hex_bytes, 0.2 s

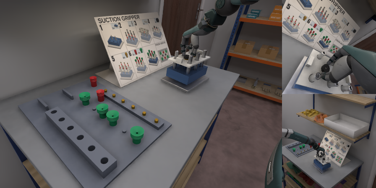R 214 229 691, 0 100 0, -48 0 88, 18, tips 15 24 124, 15 69 125, 6 44 72. Base. Camera 365, 3 54 84, 100 -5 0

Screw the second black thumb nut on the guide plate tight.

8018007F7800800800D5D7FE7F180080280E8018047F4813800800800
